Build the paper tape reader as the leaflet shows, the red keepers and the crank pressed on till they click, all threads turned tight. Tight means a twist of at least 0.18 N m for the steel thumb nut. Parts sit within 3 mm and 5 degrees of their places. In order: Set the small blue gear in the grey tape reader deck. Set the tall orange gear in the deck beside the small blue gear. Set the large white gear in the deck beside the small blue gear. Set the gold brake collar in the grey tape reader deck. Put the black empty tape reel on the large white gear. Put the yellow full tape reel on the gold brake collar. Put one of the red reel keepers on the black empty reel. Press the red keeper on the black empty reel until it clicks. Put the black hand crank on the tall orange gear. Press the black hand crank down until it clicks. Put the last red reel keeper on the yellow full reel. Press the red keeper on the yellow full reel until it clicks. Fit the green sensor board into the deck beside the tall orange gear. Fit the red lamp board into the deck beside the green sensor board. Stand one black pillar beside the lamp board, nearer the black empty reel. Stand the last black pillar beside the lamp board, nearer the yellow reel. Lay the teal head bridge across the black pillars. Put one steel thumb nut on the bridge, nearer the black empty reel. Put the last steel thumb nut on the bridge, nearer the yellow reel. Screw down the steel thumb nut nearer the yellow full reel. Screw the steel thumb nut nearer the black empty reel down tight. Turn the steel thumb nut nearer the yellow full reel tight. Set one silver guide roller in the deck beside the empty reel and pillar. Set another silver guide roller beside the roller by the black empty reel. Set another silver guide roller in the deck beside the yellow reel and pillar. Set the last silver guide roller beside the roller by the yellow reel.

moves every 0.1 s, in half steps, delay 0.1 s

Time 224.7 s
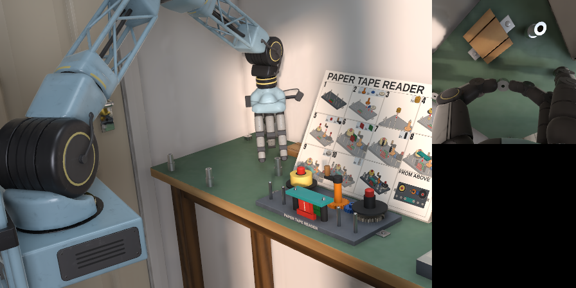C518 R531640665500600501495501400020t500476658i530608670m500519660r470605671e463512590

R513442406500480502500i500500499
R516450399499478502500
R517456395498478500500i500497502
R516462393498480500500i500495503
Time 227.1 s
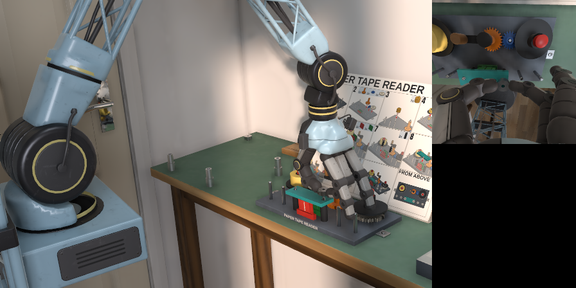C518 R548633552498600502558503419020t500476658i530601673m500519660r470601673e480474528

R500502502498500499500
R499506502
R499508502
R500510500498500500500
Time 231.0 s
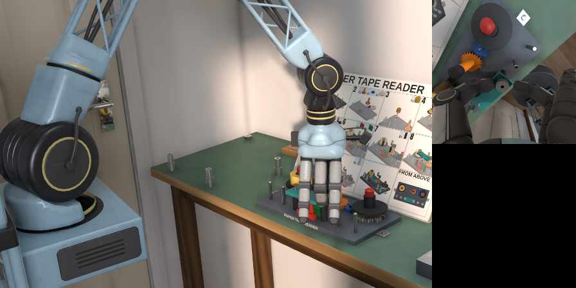C518 R548636552499600501475501403036t500469658i530620661m500528660r470623659e476477540

hold
Ri500504496r500501499
hold
hold
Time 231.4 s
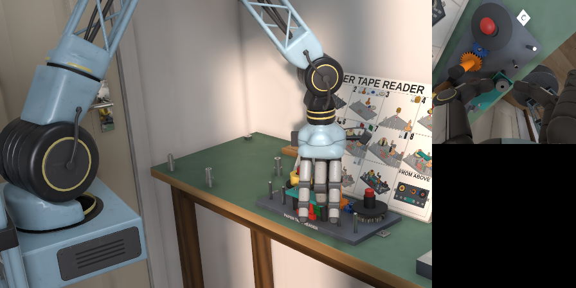C518 R548636552499600501475501403036t500469658i530624657m500528660r470624657e476477540

R493474512
R482452527500498500500
R471444557500494498500
R465456581499488496500
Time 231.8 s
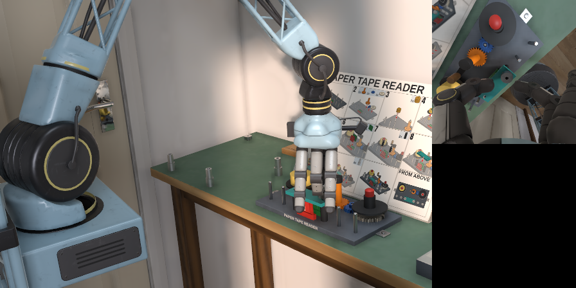C518 R545630555499600501475501403036t500469658i530625657m500528660r470624657e472474540

R466472601499482496500
R465482606499478494500e466500527
R469492607499478494500e473506532
R470498609499478494500e476510537
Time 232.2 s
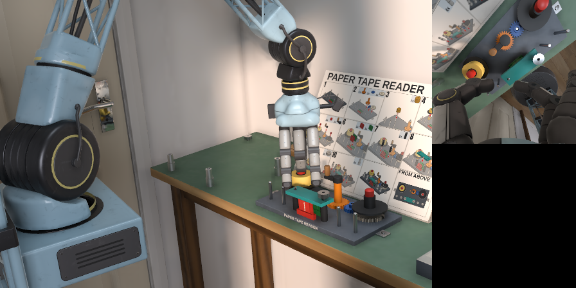C518 R538624575502600500488500401036t500469658i530625657m500528660r470624657e462472544

R472502610499478494500
R474506610499476494500
R474508610500476494500
R476510609500478494500
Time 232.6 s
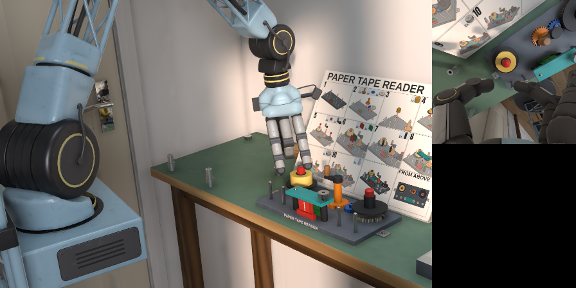C518 R533625598507600499505499400036t500469658i530625657m500528660r470624657e457475553

R476512609500478494500
R476514609500478494500
R478514609502478493500
R480516608502478493500
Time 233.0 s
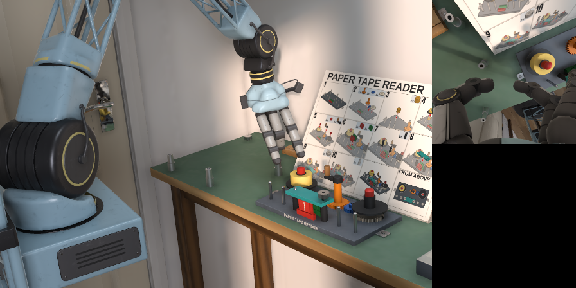C518 R528627620511599500520498402036t500469658i530625657m500528660r470624657e454481563

R480516608502476493500
R480518608502476493500
R480518608502478493500
R482520608502478493500
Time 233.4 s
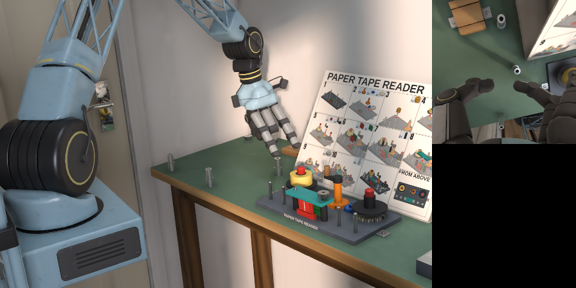C518 R524631643515599503536497407036t500469658i530625657m500528660r470624657e452488574

R484520609502478493500
R484520609503476495500
R484520609505476495500
R486520609504478493500
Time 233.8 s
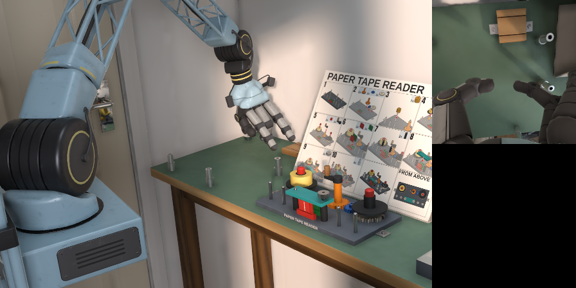C518 R520635665518598506551496414036t500469658i530625657m500528660r470624657e450499584

R488520608504478493500e504558542
R486520609505478495500e510560541
R488520608505478495500e510564539
R490520608507478494500
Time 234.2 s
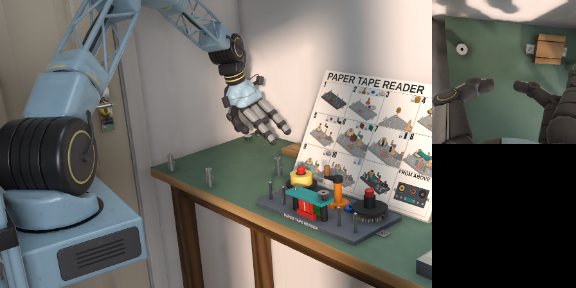C518 R518639688520597511563495423036t500469658i530625657m500528660r470624657e451511594

R492522609507478494500
R497520604505478495500
R497522585503486497500
R499522562
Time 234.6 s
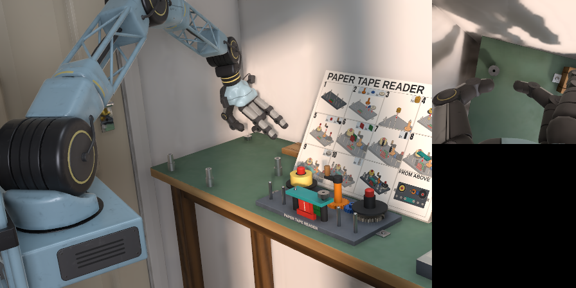C518 R516643709522596516574494433036t500469658i530625657m500528660r470624657e453528602

R502514531504498499500
R502504510
hold
hold
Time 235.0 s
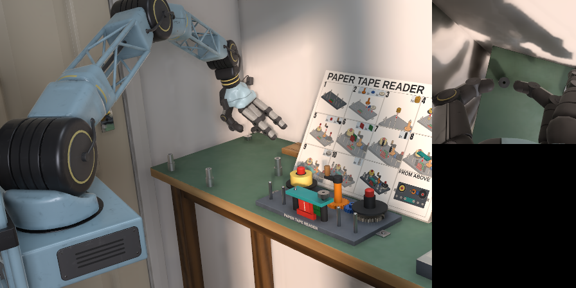C518 R516646715522596517575495434036t500469658i530625657m500528660r470624657e454537606

hold
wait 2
R502498500
hold
hold
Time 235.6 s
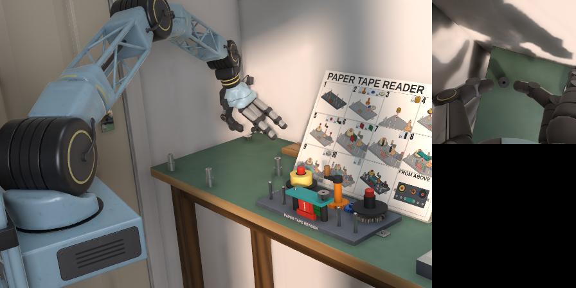C518 R516646715522596518575495434036t500469658i530625657m500528660r470624657e454537606

hold
R500514498
R501528496500502500500
R501534496
R500524498
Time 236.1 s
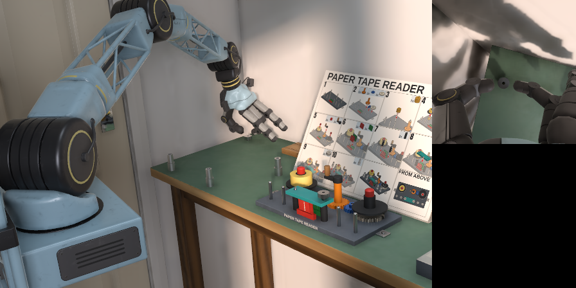C518 R516649715522596517575495434036t500469658i530625657m500528660r470624657e454538606

R500512498
hold
hold
Rt500502500m500499500
Rt500505500m500495500
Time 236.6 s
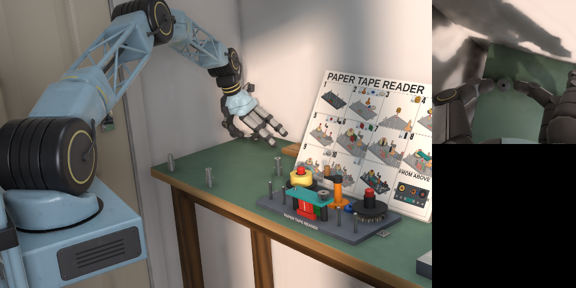C518 R516652715522596518574495433036t500469658i530625657m500528660r470624657e454539607

Rt500508500m500492500
R500500500t500499500m500499500
Rt500501500i500496503m500498499r500497503
Rt500502499i500493506m500497498r500493506
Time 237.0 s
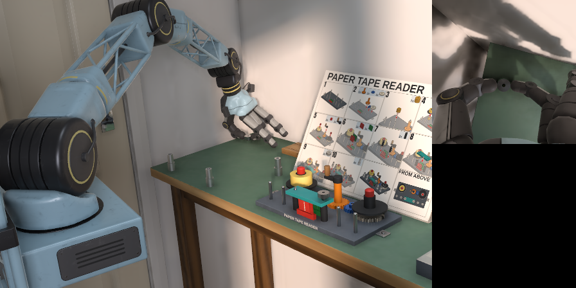C518 R516652715522596517574495433027t500474657i530625657m500524660r470624657e455540607

Rt500503499i500493506r500493506
Ri500492506m500497499r500492506
Rt500502500i500492506m500498500r500492506
Ri500492506
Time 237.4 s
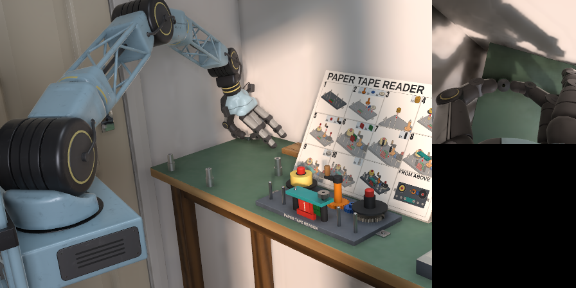C518 R516652715522596517574495433023t500475657i530616664m500521658r470619661e454540607

Rt500502500i500492505m500497500r500492506
Rt500503499i500492505
Ri500492505m500496499r500492506
Rt500503499i500493504
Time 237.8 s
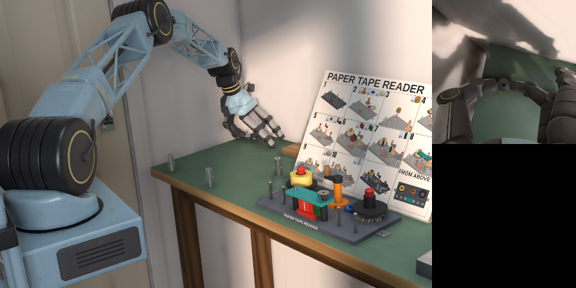C518 R516652714523596517574494433021t500476657i530607670m500520659r470617663e454540607

Rr500492506
R500500498
R501486487t500503499
R502470468502504501500r500492506
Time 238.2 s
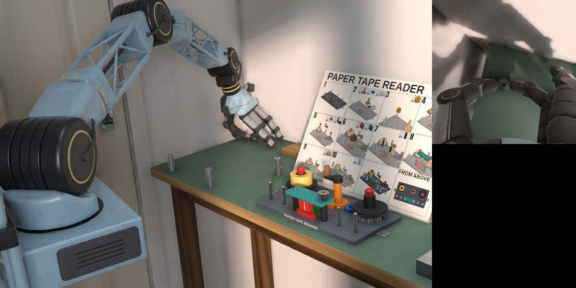C518 R516652714523596516574494433021t500476657i530601673m500520659r470616664e454540607

R509460438502516501500m500496498r500492505
R512460410502526501500m500496499
R514464393500534500500r500498501
R513466389498536499500m500495498r500497502
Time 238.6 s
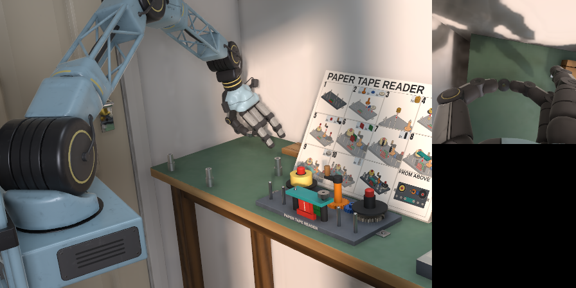C518 R518645700524596515566495425021t500477657i530601673m500520659r470606671e452526602

R515470389498536499500r500496502
R515472389498536500500
R517474386498536500500
R513474389498536499500r500497501
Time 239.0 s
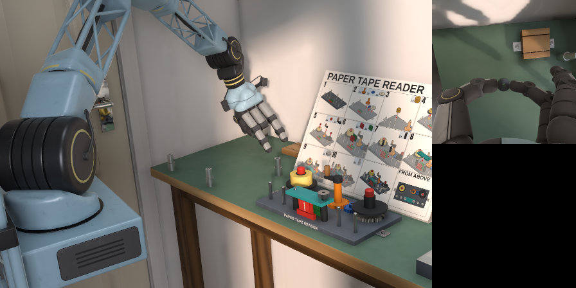C518 R521639678527596508544495411020t500477657i530601673m500520660r470602673e445510594

R513478389496536499500
R515478389496536499500e478458470
R517480388496536499500e482460469
R517480386498536499500
